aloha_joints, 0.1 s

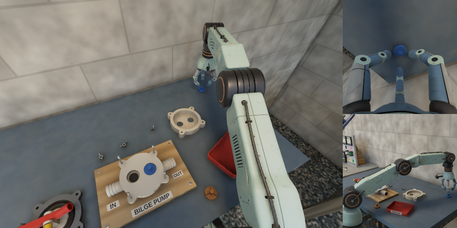R joints 23 50 32 5 85 -55, 615 -261 63, 4 -2 -100, 85 52 3, 45, tips 0 -31 146, 27 15 146, -27 15 146. Torso joints 156. Base. Camera 54 177 546, 62 -28 -73, -41 -91 0
[0.407, 0.877, 0.558, 0.080, 1.482, -0.956, 0.32, 0.000, -0.031, 0.146, 0.027, 0.015, 0.146, -0.027, 0.015, 0.146, 0.156, 0.000, 0.000, 0.000]

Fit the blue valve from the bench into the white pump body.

[0.406, 0.882, 0.577, 0.080, 1.457, -0.957, 0.21, 0.000, -0.020, 0.146, 0.017, 0.009, 0.146, -0.017, 0.009, 0.146, 0.156, 0.000, 0.000, 0.000]
